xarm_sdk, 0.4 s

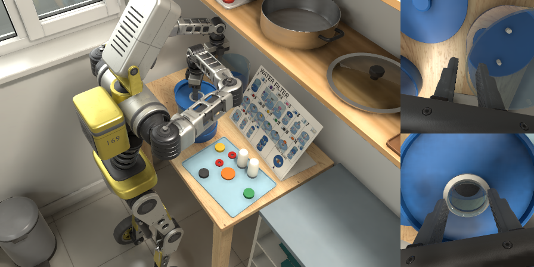R 390 129 976, 0 0 -100, -71 -71 0, 53. L 605 290 930, 0 0 -100, 99 -11 0, 25. Base. Camera -286 -911 2134, 36 55 -75, 83 -56 0
right.set_servo_cartesian([390.1, 129.1, 975.6, 179.9, 0.0, -44.9])
right.set_gripper_position(412)
left.set_servo_cartesian([605.2, 289.9, 929.7, 179.8, 0.1, 83.5])
left.set_gripper_position(191)
base.move(0.0, 0.0, 0.0)

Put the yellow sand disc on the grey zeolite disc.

right.set_servo_cartesian([393.5, 115.3, 1004.1, 179.9, 0.0, -49.3])
base.move(0.1, 0.0, 0.0)
